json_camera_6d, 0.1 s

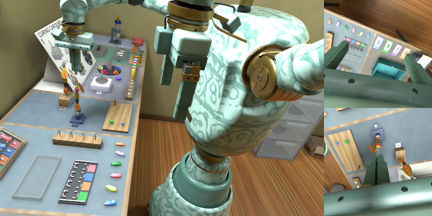R -300 -142 794, -16 83 53, -99 -13 -10, 1. L 19 -26 418, -16 83 53, 18 55 -81, 110. Base. Camera 578, 16 -83 -53
{"right": {"position": [-0.300, -0.142, 0.794], "rotation": [0.015, 0.541, -0.841, -0.987, -0.126, -0.098], "gripper": 0.001}, "left": {"position": [0.019, -0.026, 0.418], "rotation": [0.970, 0.036, 0.239, 0.180, 0.552, -0.814], "gripper": 0.110}, "base": [0.000, 0.000, 0.000]}

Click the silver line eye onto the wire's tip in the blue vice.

{"right": {"position": [-0.302, -0.135, 0.798], "rotation": [0.015, 0.541, -0.841, -0.987, -0.126, -0.098], "gripper": 0.000}, "left": {"position": [0.019, -0.026, 0.418], "rotation": [0.970, 0.036, 0.239, 0.180, 0.552, -0.814], "gripper": 0.110}, "base": [0.000, 0.000, 0.000]}
